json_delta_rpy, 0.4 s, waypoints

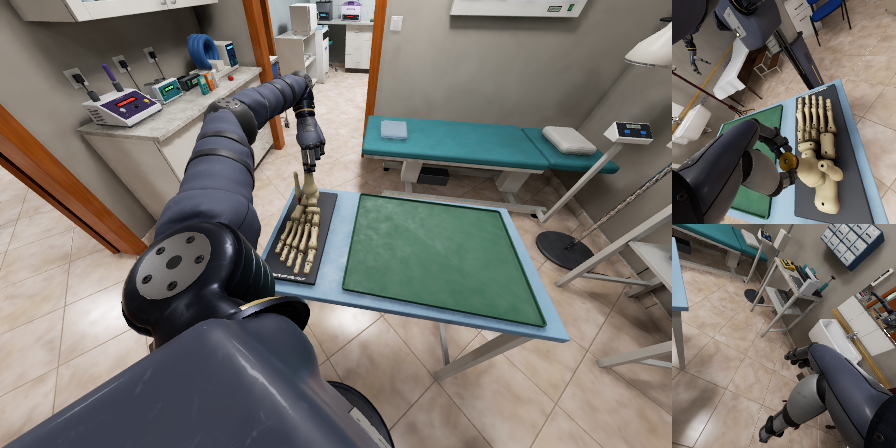R 383 -493 285, 0 0 -100, 99 -17 0, 96, tips 15 -12 123, 21 106 124, 4 106 125, -13 107 122, -28 104 102. L 424 596 191, 0 0 -100, 40 92 0, 22, tips 16 -29 124, 24 -67 125, 5 -65 125, -10 -41 59, -21 -37 57. Base. Head 51 48. Camera 100 61 591, 43 52 -74, 77 -63 0

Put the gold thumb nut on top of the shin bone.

{"right": {"position": {"x": 0.4, "y": 0.2, "z": -0.1}, "rotation": {"roll": 0.1, "pitch": 0.0, "yaw": 0.1}, "thumb": {"thumb_x": 0.0, "thumb_y": 0.1, "thumb_z": 0.0}}, "left": {"position": {"x": -0.6, "y": -0.4, "z": -0.1}, "rotation": {"roll": 0.1, "pitch": 0.0, "yaw": 0.0}, "grip": 0.31, "thumb": {"thumb_x": 0.1, "thumb_y": 3.0, "thumb_z": 0.3}, "index": {"index_x": 0.1, "index_y": -3.7, "index_z": 0.1}, "middle": {"middle_x": 0.0, "middle_y": -3.6, "middle_z": 0.1}, "ring": {"ring_x": -0.2, "ring_y": -0.2, "ring_z": -0.5}, "little": {"little_x": 0.0, "little_y": -1.1, "little_z": 0.0}}, "head": {"pan": -0.1, "tilt": 0.0}}
